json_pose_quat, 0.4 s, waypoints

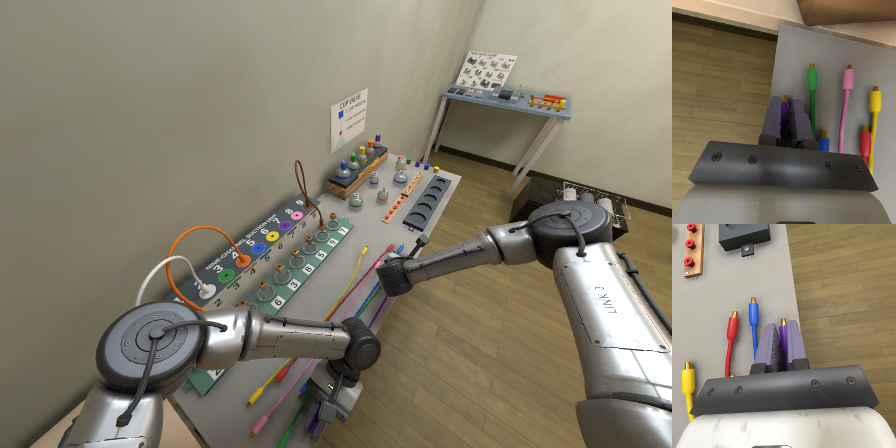R 495 -406 23, 40 -70 -59, -87 -49 0, 12. L 269 -9 23, -40 71 -59, 87 49 0, 12. Base. Camera 233 -34 612, 62 -30 -73, -43 -90 0
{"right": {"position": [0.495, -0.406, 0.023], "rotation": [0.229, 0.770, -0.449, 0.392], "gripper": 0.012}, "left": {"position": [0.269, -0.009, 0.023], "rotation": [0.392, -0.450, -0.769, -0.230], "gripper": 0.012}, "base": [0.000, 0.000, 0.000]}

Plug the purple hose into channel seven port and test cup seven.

{"right": {"position": [0.496, -0.413, 0.062], "rotation": [0.099, 0.807, -0.525, 0.252], "gripper": 0.001}, "left": {"position": [0.273, -0.019, 0.061], "rotation": [0.212, -0.441, -0.854, -0.176], "gripper": 0.000}}
